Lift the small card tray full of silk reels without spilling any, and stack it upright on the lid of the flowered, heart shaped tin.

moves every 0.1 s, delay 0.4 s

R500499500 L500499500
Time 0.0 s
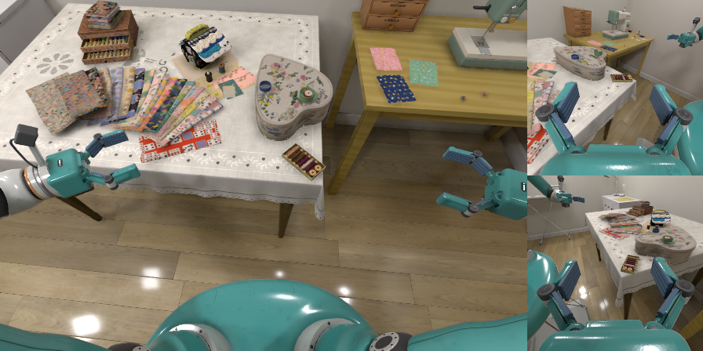C560 R582600309410507543543499590096e599543250 L435598320587507549550488414096e405539248

hold
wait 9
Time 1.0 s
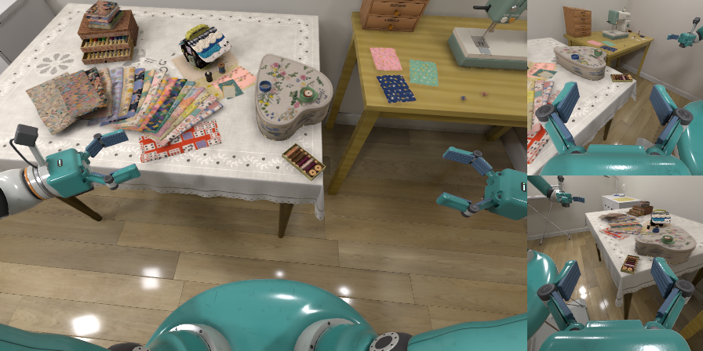C560 R582600309410507543543499590096e599543250 L435598320587507549550488414096e405539248

hold
hold
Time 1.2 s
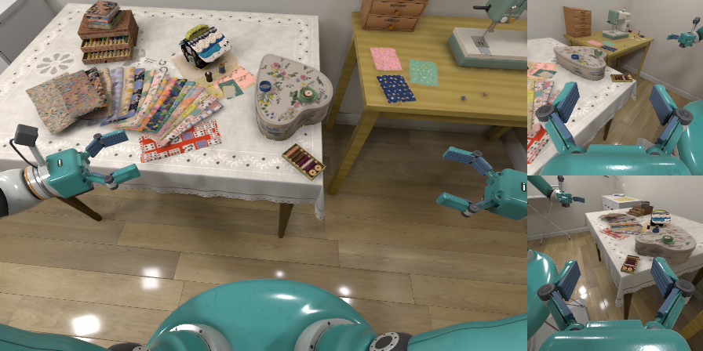C560 R582600309410507543543499590096e599543250 L435598320587507549550488414096e405539248

hold
hold
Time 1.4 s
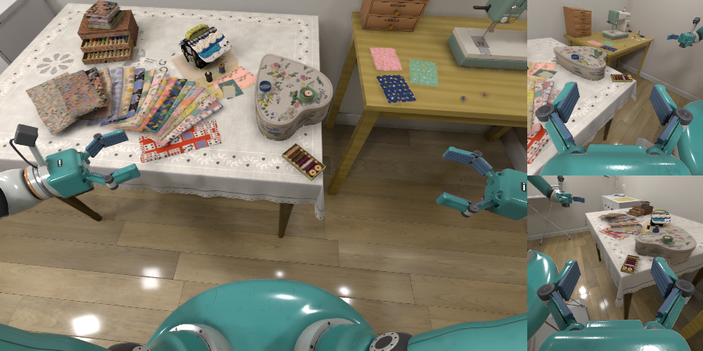C560 R582600309410507543543499590096e599543250 L435598320587507549550488414096e405539248

hold
hold
